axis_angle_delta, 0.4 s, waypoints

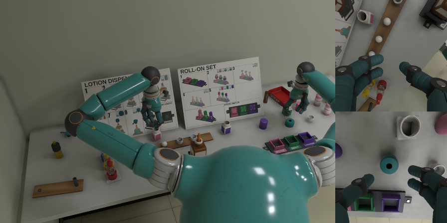R 609 -369 85, 1 0 -100, 37 -93 0, 53, tips 0 -36 145, 12 34 146, -12 34 146. L 400 291 211, 5 2 -100, -75 -66 -5, 25, tips 0 22 146, 12 -20 147, -12 -20 147. Base. Camera -577 200 1058, 78 2 -63, 1 -100 -3

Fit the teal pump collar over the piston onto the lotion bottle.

right position: -0.1 0.6 -6.2; rotation: 0.28 -0.67 0.69 0.1; gripper: 5.3; thumb: 0.0 0.0 0.1; index: 0.0 0.0 0.0; middle: 0.0 0.0 0.0
left position: 0.0 0.0 0.0; gripper: 2.5; thumb: 0.0 0.0 0.0; index: 0.0 0.0 0.0; middle: 0.0 0.0 0.0
base: 0.0 0.0 0.0
